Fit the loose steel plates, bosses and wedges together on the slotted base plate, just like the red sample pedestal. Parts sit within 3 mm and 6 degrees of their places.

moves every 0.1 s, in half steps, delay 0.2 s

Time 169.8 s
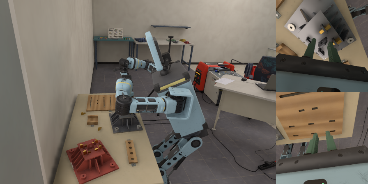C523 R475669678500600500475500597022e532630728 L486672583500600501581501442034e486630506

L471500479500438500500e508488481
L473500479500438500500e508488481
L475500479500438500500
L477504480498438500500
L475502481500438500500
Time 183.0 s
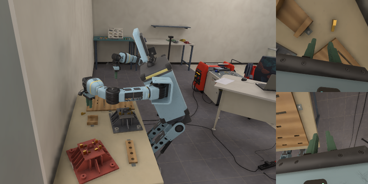C523 R452669726500600500474500597022e510629776 L410688603501600500429500571034e466635548

L452518485500484502500
L473508493500492502500
L490502498
hold
hold
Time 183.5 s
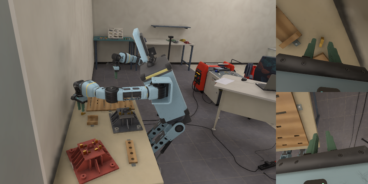C523 R452669726500600500474500597022e509629776 L397694599501600500419500559034e463638559

L502516502
L501532504
L499540504e501512506
L500536502
L500530500
L500524500
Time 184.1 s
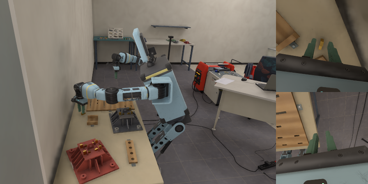C523 R452669726500600500474500597022e510629776 L397699600500600500419500559034e463640560

L500512500500500502500
hold
hold
L500500500500500500466
hold
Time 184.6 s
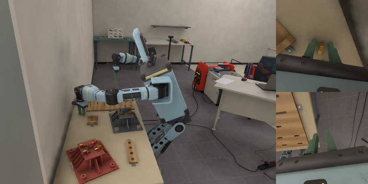C523 R452669726500600500474500597022e510629776 L397704600499600500419499559034e463643560

hold
hold
hold
hold
L504474501
L511448498
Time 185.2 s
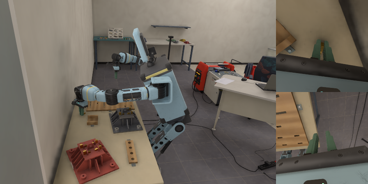C523 R452669726500600500474500597022e510629776 L397704600499600500419499559009e463643560

L530446493500508500500
L555462488500518498500
L577468481500524498500e525484417
L591470480500526498500e532482414
L597472479500526498500e537486417
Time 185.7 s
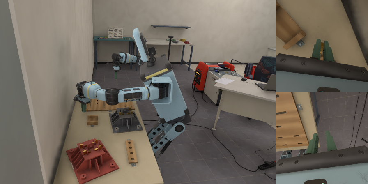C523 R452669726500600500474500597022e510629776 L403694598499600500423499564009e465639550

L600470477501528496500e538488426
L600470477501528496500e538488434
L598470477500528498500e539488440
L599470479500530498500e540488446
L599470479500530498500e542488449
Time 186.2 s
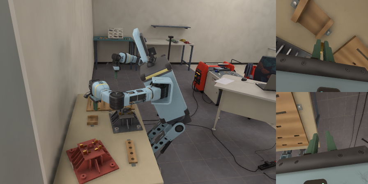C523 R452669726500600500474500597022e510629776 L429686592499600500442499581009e475635529

L597470479500528498500
L593474478498526498500
L577478481498524498500
L557490486500520498500
L536512492500512498500
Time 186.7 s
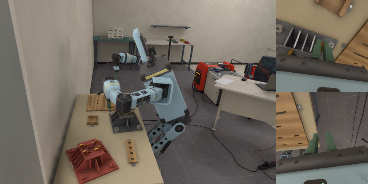C523 R452669726500600500474500597022e509630776 L456678585498600500466500594009e487632514

L519530497
L506524499500500498500
hold
hold
hold
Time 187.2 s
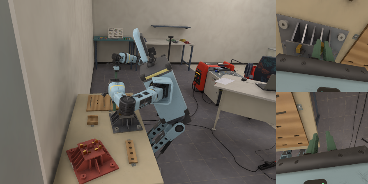C523 R452669726500600500474500597022e509630776 L465681583500600500475500597009e491634511

L504506499
L508512499
L512510500
L514504503
L515502505
L519500506
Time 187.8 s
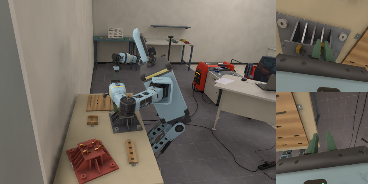C523 R452669726500600500474500597022e509630776 L467683583500600500474500597009e492634510

L521500506
L519500506e500494502
L509500504e500492500
hold
L502500500
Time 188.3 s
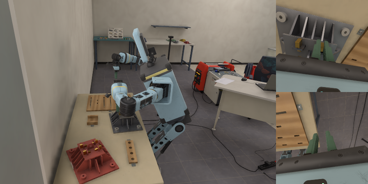C523 R452669726500600500474500597022e509629776 L471683584499600500474500597009e492634510

hold
L500500500500500502515
hold
hold
hold
